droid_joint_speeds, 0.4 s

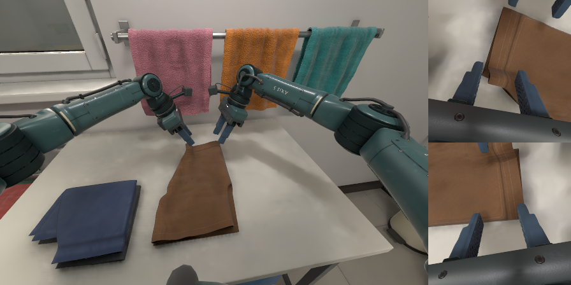R joints 88 26 -80 60 -74 85 -62, 587 -105 858, -4 42 -90, 99 12 1, 47. L joints 89 14 -85 57 105 -73 -43, 601 -2 851, 6 -46 -89, -99 -12 0, 44. Torso joints 246. Base. Camera 115 -13 1188, 79 -12 -60, -15 -99 0

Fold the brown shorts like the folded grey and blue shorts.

[-0.06, -0.03, 0.01, -0.15, 0.00, -0.10, 0.06, 0.58, -0.04, -0.18, 0.03, -0.33, 0.04, -0.12, -0.36, 0.60, 0.000, 0.000, 0.000, 0.000]
